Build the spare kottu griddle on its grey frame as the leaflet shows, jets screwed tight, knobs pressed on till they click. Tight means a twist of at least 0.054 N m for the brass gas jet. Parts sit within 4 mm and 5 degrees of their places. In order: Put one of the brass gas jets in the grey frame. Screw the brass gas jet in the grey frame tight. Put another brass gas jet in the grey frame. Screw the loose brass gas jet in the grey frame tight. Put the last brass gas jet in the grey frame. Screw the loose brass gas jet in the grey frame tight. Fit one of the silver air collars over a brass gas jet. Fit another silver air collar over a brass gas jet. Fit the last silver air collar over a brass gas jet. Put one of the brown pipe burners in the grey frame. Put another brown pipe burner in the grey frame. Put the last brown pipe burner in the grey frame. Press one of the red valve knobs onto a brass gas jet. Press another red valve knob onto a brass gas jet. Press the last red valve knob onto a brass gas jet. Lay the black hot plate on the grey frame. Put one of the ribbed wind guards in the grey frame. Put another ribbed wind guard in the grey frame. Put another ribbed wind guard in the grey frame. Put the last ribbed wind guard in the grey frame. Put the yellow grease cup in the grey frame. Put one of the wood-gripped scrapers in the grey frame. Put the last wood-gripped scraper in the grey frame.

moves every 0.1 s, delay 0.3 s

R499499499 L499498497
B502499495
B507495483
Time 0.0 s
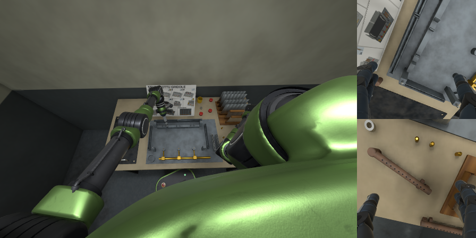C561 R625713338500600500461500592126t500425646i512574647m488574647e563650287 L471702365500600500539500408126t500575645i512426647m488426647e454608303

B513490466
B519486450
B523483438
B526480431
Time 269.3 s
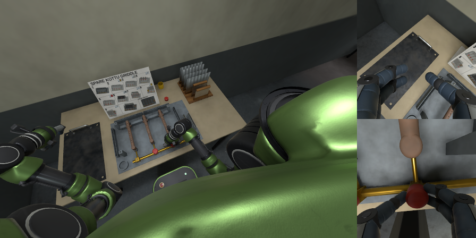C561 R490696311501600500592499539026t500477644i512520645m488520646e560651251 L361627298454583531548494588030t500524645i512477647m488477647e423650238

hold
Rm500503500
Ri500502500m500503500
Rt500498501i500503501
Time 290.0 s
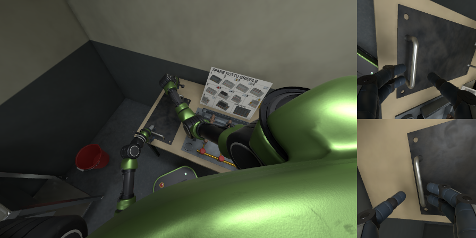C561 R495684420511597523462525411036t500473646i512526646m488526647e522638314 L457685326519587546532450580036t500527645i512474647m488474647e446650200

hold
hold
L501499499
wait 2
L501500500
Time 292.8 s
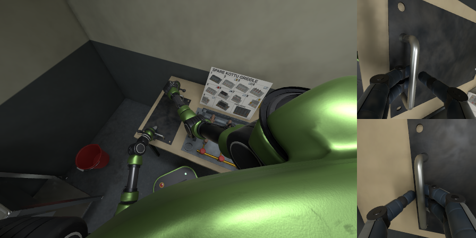C561 R497698423510596524464526410001t500492646i512510647m488509647e523636316 L460697332518587547533450580002t500510645i512490647m488491647e445652206

Rt500520487i500482491m500481491 Lt500489493i500512495m500512494
Rt500525481i500477486m500475486 Lt500480487i500520491m500521490
R501495500t500522484i500478487m500477487 L501496499t500476483i500524487m500525486
R502481500i500479488m500478488 L501482499t500478485m500523488
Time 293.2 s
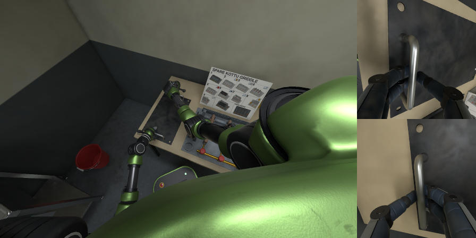C561 R497698422510597524464526410000t500499642i512506646m488506646e523636316 L460697332518587547533450580000t500504643i512492646m488492646e445652206

R503465498t500519487 L501466497
R510448495501502500500t500520487 L504449496501502500500i500521488m500522488
R517437490501504500500 L507441493501504500500
R532432482500507500500 L512437489500507500500
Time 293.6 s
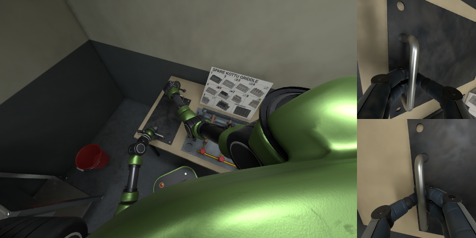C561 R498697421510597524464526410000t500502640i512505645m488504645e524637313 L461695331518587546533450580000t500500641i512495645m488495645e445651204

R545438477500509500500 L515443489500509500500
R559448471500512500500 L519451490500513500500
R568460466500515500500 L521463491500516500500
R574469461500518500500 L522471493500518500500
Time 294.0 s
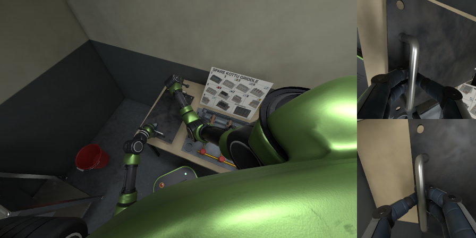C561 R507678417512596524458526413000t500502640i512505645m488504645e528641309 L465677330522586546538450578000t500500641i512495645m488495645e445652205

R576474457500520500500 L522477495500519500500
R575478454500521500500 L521480497500520500500
R573480453500521500500 L520483499500521500500
R569483453500521500500 L519486502500521500500
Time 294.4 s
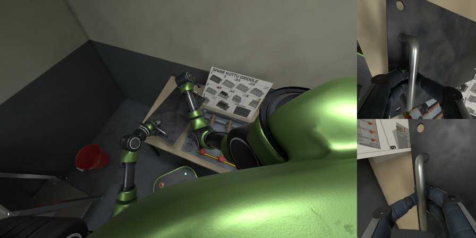C561 R534668404516596521440526424000t500502641i512505645m488505645e536646300 L473667328531586540554450567000t500499640i512495645m488495645e444652209

R566485452499521500500 L519488504500521500500
R563487451499521500500 L520490506500521500500
R561487450500521499500 L521490507500521500500
R559488448500521499500 L522491508500520500500
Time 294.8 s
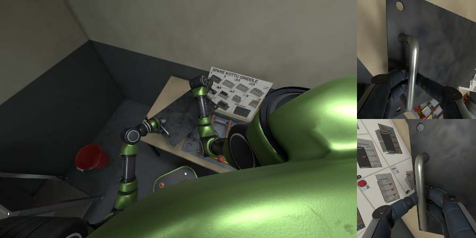C561 R555665390520597517425526439000t500502641i512505645m488505645e542650291 L479664329539586532567450554000t500499640i512495645m488495645e444653219

R557489447500521499500 L524491509499520500500
R555490447500521500500 L526492510499520500500
R553491446500521500500 L528492512500521500500
R550492446500521500500 L530493513500521500500
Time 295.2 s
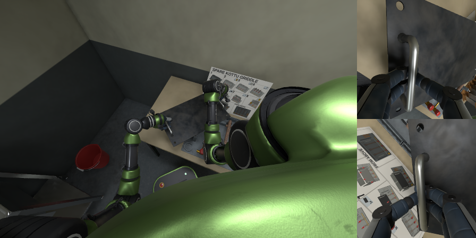C561 R575664374524596512413526458000t500502641i512505645m488505645e546652281 L487663332545586522578450536000t500499640i512495645m488495645e445653232

R548493444500521500500 L532494513500521500500
R546493444500521500500 L534494512500520500500
R546493443500521499500 L537494512500520500500
R545494442499521499500 L541495512501520500500
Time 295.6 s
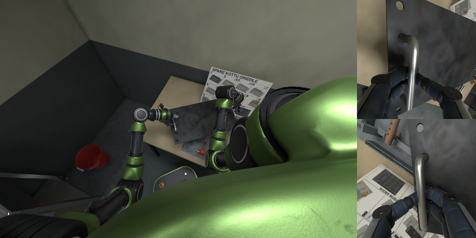C561 R593664356525597506405526481000t500502641i512505645m488505645e547653273 L498663337549586510585450516000t500499640i512495645m488495645e446650246

R544495441499521499500 L544496512501521500500
R544496441500521500500 L549497511500521500500
R544497441500521500500 L552497509500520500500
R544498442500520500500 L556499507500519501500
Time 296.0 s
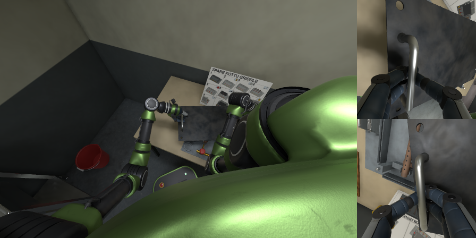C561 R609664337526597499404526504000t500502641i512505645m488505645e546653267 L512664342551586498586449495000t500499640i512495645m488495645e452645261

R542500445500518499500 L556501504501518501500
R536502453500515499500 L550502501501514500500
R528504464500511499500 L539503499501511500500
R516501478500507500500 L522500498
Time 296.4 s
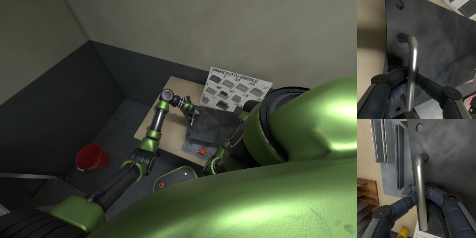C561 R624666318525597493407526526000t500502641i512505645m488505645e544653265 L531666345548586485583449476000t500499640i512495645m488495645e461636275

hold
R500493496 L500494499
hold
hold
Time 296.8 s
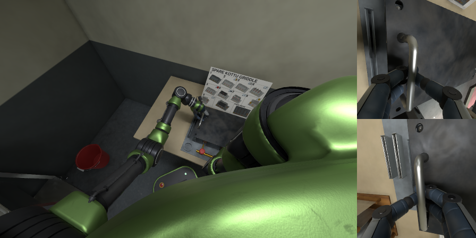C561 R631669309524597490410526536000t500502641i512505645m488504645e544653266 L541668345547586481580449468000t500499640i512495645m488495645e467630281

R499497497 L498498498
R499502496 L499502498
R499506495 L498506498
R499506496 L498507498501501500500
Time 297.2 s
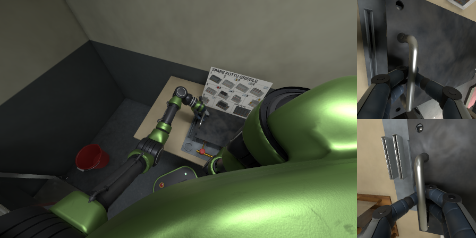C561 R632669309524596490410526536000t500502641i512505645m488504645e544653266 L542669345547586481580449468000t500499640i512495645m488495645e468629281

R498506497 L497507498
R498506498 L497507498
R498506498 L497506499
R498506498 L497505499
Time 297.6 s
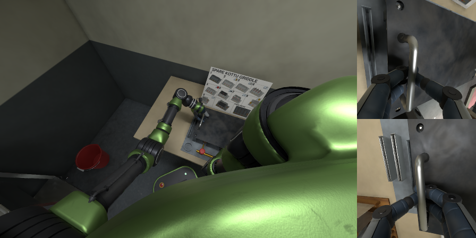C561 R632674308524596490410526536000t500502641i512505645m488504645e542653264 L542673345547586481579449467000t500499640i512495645m488495645e468629281

R498502498 L497502499
Rt500519486i500479488m500478488
Li500520489
R499499499
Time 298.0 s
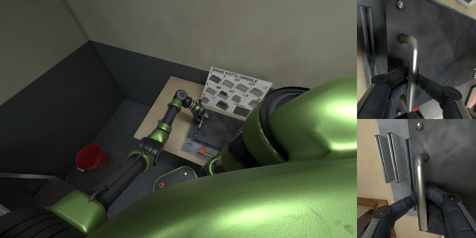C561 R632677309525596490411527536000t500503640i512504645m488504645e542653264 L542676346548586481579449467000t500499640i512496644m488497645e468629282

hold
R498492499500500500500 L498493499500500500500t500481487
hold
hold
Li500520489m500520488
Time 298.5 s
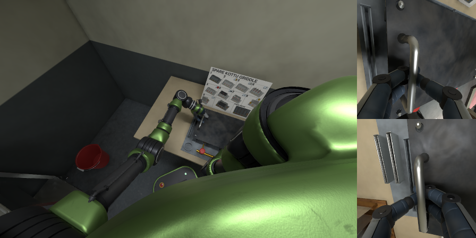C561 R632677309524597490410526536000t500503640i512503644m488502645e542653265 L542676346547586481579449467000t500499640i512497644m488498644e468629283

hold
R498491498 L497493498
hold
hold
Rt500518486i500481489m500480488 Lt500482487
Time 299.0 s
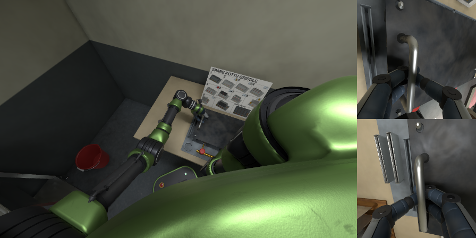C561 R632676309524596490410527536000t500503640i512503644m488503645e542653264 L542676346548586481579449467000t500498640i512496645m488497645e468629282

L498493498i500519489
R498491498m500481488 L497493498m500519489
Rt500517486i500482490 Lt500483487
Rm500481489 L497493498t500483486
R498493498m500482489
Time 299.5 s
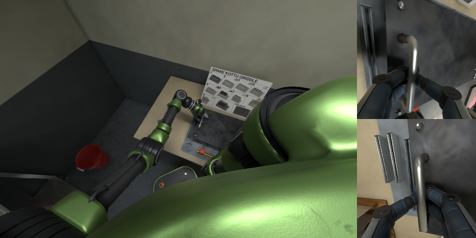C561 R632676309525596490410527536000t500503640i512503644m488503645e542653263 L542676345548586481579449467000t500498640i512496645m488497645e468629281

Rt500516486i500483490 Lt500484486i500518489m500518489
R499500498t500509492i500489494m500489494 L499499498t500489490i500513492m500513492
Rt500496500i500501500m500501500 Lt500498497i500503499m500503499
R499499498500500500500t500489503i500507503m500508503 Lt500504500i500496502m500496502
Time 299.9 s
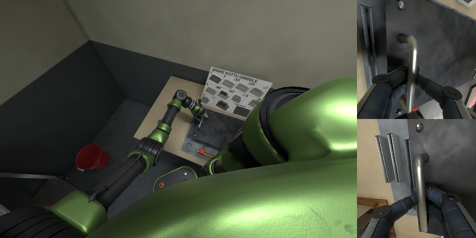C561 R631676309525596490410527536000t500503640i512503644m488503644e542653263 L542675345548586481579449467000t500498639i512497644m488497645e467629281

Rt500485504i500512503m500512503 L498497498500500500500t500514503i500488503m500487503
Rt500481504i500516502m500516502 Lt500522504i500479502m500479502
Rt500482502i500519500m500519500 Lt500520505i500479501m500479501
Rt500488502i500511500m500511500 Lt500513503i500488500m500488500
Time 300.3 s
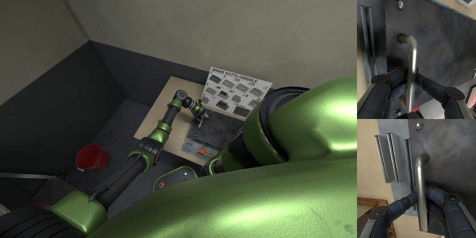C561 R632676309525596490411527536000t500493641i512510647m488510647e542653264 L542675346548586481579449467000t500503639i512492646m488492646e468629282

Ri500504500m500505500 Lt500506502i500497500m500497500
R499498498m500499500 L499499499i500502500m500502500
R497491499 L494492500500500501500i500503500
R495482500t500499501m500500499 L488483503t500499501i500504500m500504500
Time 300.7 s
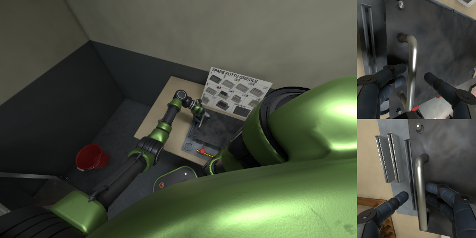C561 R632676309525596490411527536031t500476644i512525647m488525647e543653265 L542675346548586481579448467032t500523644i512474647m488474647e468629283

R494466502501501500500 L486468504t500498501i500506500m500506500
R495455502m500500499 L488457503500500501500t500497501m500506500
R497450500 L495452501t500495500i500506499m500506499
R499456499t500501500i500499499m500499500 L500456499t500495500
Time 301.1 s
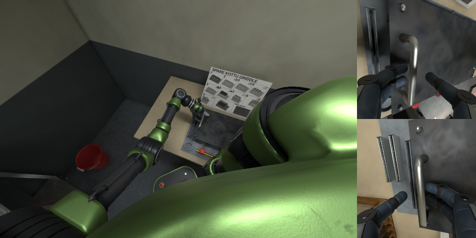C561 R631671310525596490411527536032t500475645i512524647m488524647e544653265 L539671347547586481579449467028t500523645i512478647m488478647e467629283

R500470498 L502470498t500492498i500507498m500507498
L501484497t500498500i500501500m500501500
hold
hold
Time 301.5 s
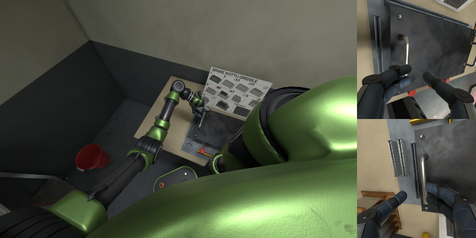C561 R631656310525596490411527537030t500475646i512523647m488523646e549653271 L539657348547587481580450467016t500517645i512484646m488485646e467628284

hold
Lm500499500
hold
hold
R499499498 L499498499
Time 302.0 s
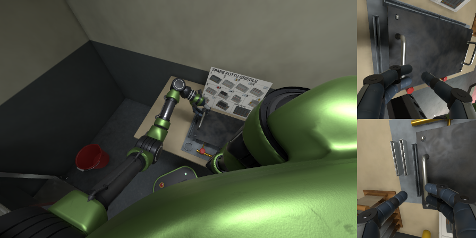C561 R631655310525596490411527537030t500476646i512523646m488523646e549653271 L539655347547586481580450467016t500517645i512484646m488484647e467628284

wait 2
B500498499
B499494494
R500499499 B497487487
B495479479
B494471472
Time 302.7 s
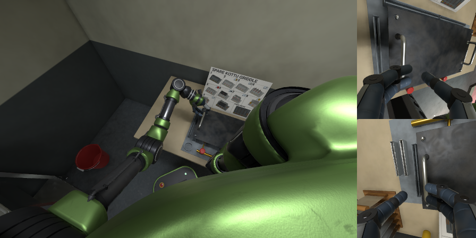C561 R631655310525596490411527537030t500476646i512523646m488523646e551653271 L539655348547586481580450467016t500517645i512484646m488484647e468628284

B493465466
L502500499 B491459460
B489454454
B488449449
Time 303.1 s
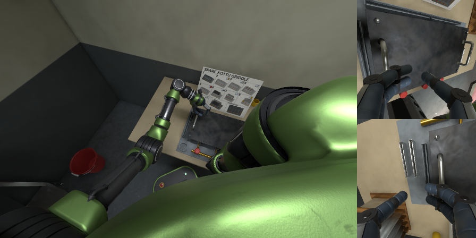C561 R631655310525596490411527537030t500476646i512523646m488523646e553653271 L539655348547586481580450467016t500517645i512484646m488484647e471628285

B487445445
B486441442
B485438439
B485437437
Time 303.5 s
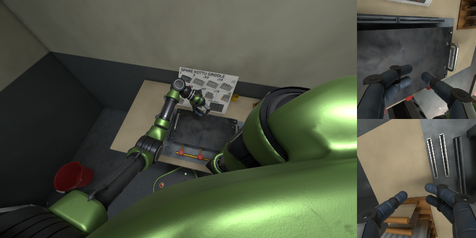C561 R631655310525596490411527537030t500476646i512523646m488523646e554653271 L539655347547586481580450467016t500517645i512484646m488484647e472628285

B484436436
B484436436
B484437437
B485439439
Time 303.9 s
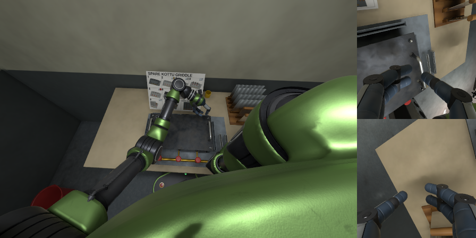C561 R631655310525596490411527537030t500476646i512523646m488523646e549653270 L539655347546586481580450467016t500517645i512484646m488484647e467628283

B486441441
B487444444
B488448449
B489453454
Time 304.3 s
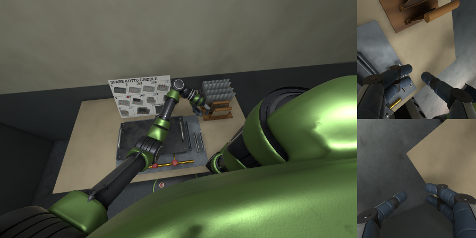C561 R630655310525596490411526537030t500476646i512523646m488523646e553653270 L538655347546587481580450467016t500517645i512484646m488484647e471628285

B490458459
B492464464
B494471471
B496478478
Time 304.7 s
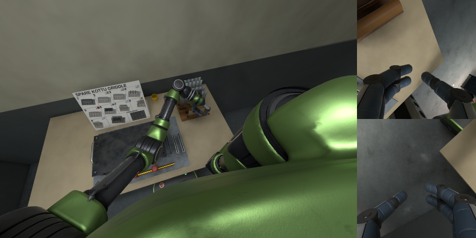C561 R630655310524596490411526537030t500476646i512523646m488523646e551653270 L538655347546587481580450467016t500517645i512484646m488484647e469628284

B497485486
B499493493
hold
hold
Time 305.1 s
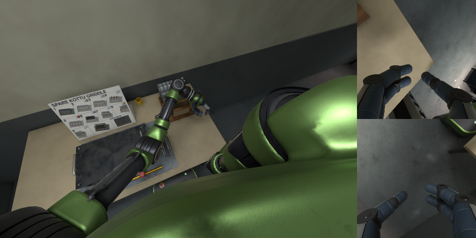C561 R630655310524596490411526537030t500476646i512523646m488523646e549653271 L538655347546587481580450467016t500517645i512484646m488484647e467628284

hold
hold
hold
R499510512500506501500 L497499493500502500500
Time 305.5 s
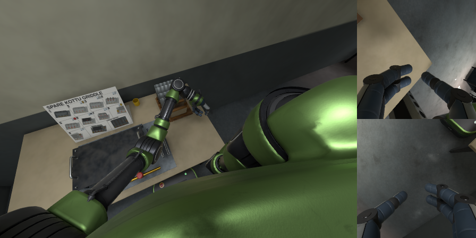C561 R630655310525596490411527537030t500476646i512523646m488523646e550653271 L538655347547586481580450467016t500517645i512484646m488484647e467628284

R495521526499514502500 L492498486500505501500
R488533543499524502500 L486498482500514502500
R482538554501529500500 L484498483501521503500
R473539560509525494500 L481497487503521502500
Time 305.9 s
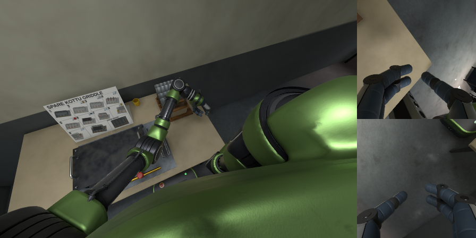C561 R630657312524597489412526540030t500476646i512523646m488523646e551653273 L538655347546586481580450466016t500517645i512484646m488484647e467629283

R465535560519517489500 L479496491507515501500
R458527553531514490500 L472495495517507499500
R455518545542515495500 L466494499528503498500
R459510535547519503500 L467494503538502499500
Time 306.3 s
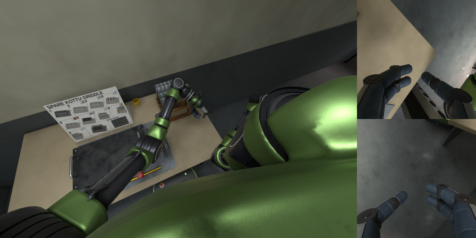C561 R624670330522597486428526565030t500476646i512523646m488523646e554652281 L532655341539588474572453449016t500517645i512484646m488484647e467627284

R465504527548522509500 L474495506543505502500
R471501520545524515500 L481496508546509506500
R476499516542526519500 L486497509547513509500
R478498513538528523500 L487498508546517513500
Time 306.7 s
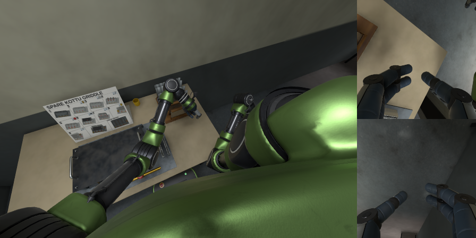C561 R610676347529592525443495582030t500476646i512523646m488523646e549653272 L522653342540592502569472433016t500517645i512484646m488484647e462637274

R479496511535530527500 L488498507543520516500
R480495510530531530500 L489498506540523519500
R481494509526532533500 L491498505537524522500
R482494509522532536500 L492499505535526525500
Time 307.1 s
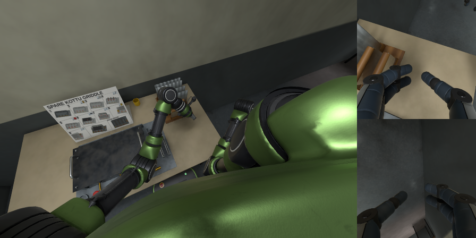C561 R601677354524578558477446581030t500476646i512523646m488523646e544653264 L517652347534582545557520420016t500517645i512484646m488484647e460643263

R482493510518531538500 L493499506532526528500
R481492510515530540500 L493499506528528531500
R480491511511529541500 L493499506525528533500
R477489512506528543500 L493498506520528535500
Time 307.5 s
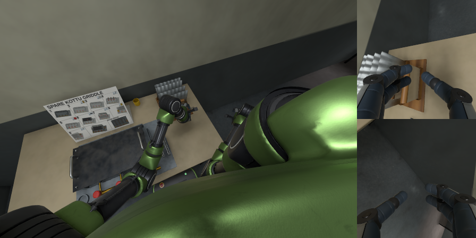C561 R595675358521567571530426560030t500476646i512523646m488523646e542653262 L514652350532565569523565428016t500517645i512484646m488484647e460647256

R474486514502526545500 L493498507517528537500
R466480517496523545500 L493497508512528539500
R459474521490521542500 L493497508509528541500
R450465524484519533500 L493497509504527542500
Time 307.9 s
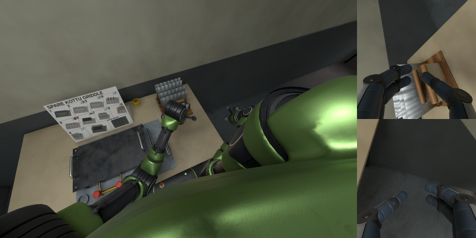C561 R588672362514567572579448533030t500476646i512523646m488523646e543653264 L512651353533557575473582450016t500517645i512484646m488484647e462647254

R443458527479518522500 L492496510500525542500
R439452527478519509500 L491496512495524543500
R440450526480522500500 L490495515491523543500
R450455520488523496500 L489495519485522543500
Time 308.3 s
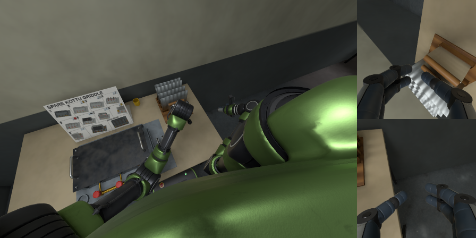C561 R573664370499579561599492513030t500476646i512523646m488523646e549653273 L509651356528565571425561475016t500517645i512484646m488484647e466644258

R463464514496522497500 L486495525479521540500
R479478506500515499500 L482494533470521531500
R490488502 L478493540465523521500
R497496499501502500500 L476493539472531510500
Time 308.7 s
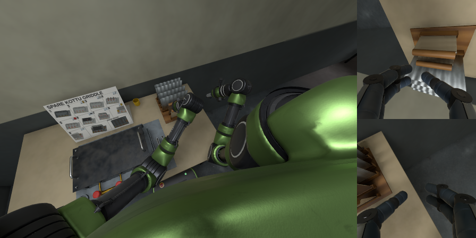C561 R555649377510590542599494489030t500476646i512523646m488523646e550651287 L505650362509582556401514495016t500517645i512484646m488484647e475636268

L477496535485540501500
L478499531495546495500
L479499530499548492500
L480501532499549492500
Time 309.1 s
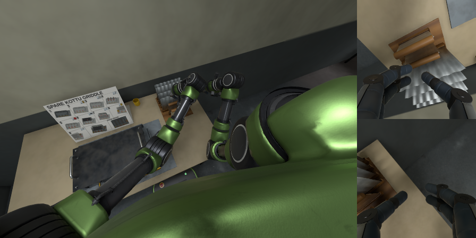C561 R551645379515590541598493479030t500476646i512523646m488523646e549651288 L498649374499597523404493525016t500517645i512484646m488484647e476623285

L482504534499548492500
L486509530499541493500
L490511522499532494500
L494509511499520495500
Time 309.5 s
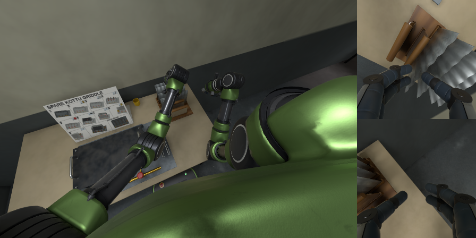C561 R551645379515590542598493479030t500476646i512523646m488523646e550651288 L492649385517598513432502573016t500517645i512484646m488484647e466623289

hold
hold
hold
hold
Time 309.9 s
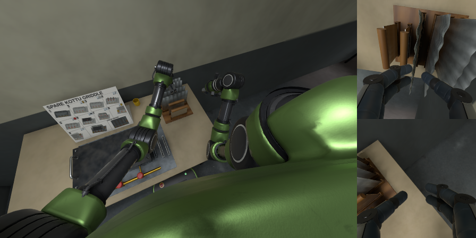C561 R551645378515590542598493479030t500476646i512523646m488523646e549651287 L489652392525597503462507592016t500517645i512484646m488484647e461621293

L502504494503500501500
L504510489505500502500
L506518489505500502500
L507522494t500496500i500504500m500504500
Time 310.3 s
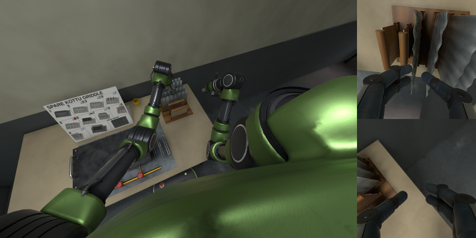C561 R551645378515590542598493479030t500476646i512523646m488523646e549651288 L489652392526596503463507593016t500517645i512484646m488484647e461621293

L507524499t500495500i500505500m500505500
L506523501t500495500m500505500
L503516500t500495500i500505500m500505500
Lt500495500i500505500m500505500
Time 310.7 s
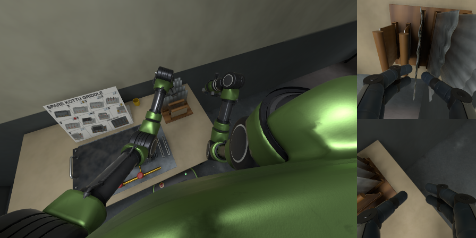C561 R551645379515590542598493479030t500476646i512523646m488523646e549651288 L491659390525597508463502593013t500515645i512486647m488486647e462626288

L500501498t500495500i500505500m500505500
Lt500499500i500502500m500505500
Lt500494497i500504498m500505498
Lt500483491i500512494m500512494
